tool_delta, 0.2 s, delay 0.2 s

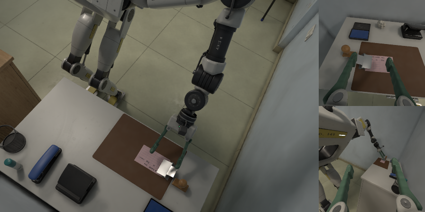R -600 648 570, 99 7 -14, -11 -37 -92, 124. L 124 877 205, -35 67 -66, -85 7 52, 95. Camera 961, 10 90 43, 99 -11 0

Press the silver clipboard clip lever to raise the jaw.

R500499500 L506527437498503494529
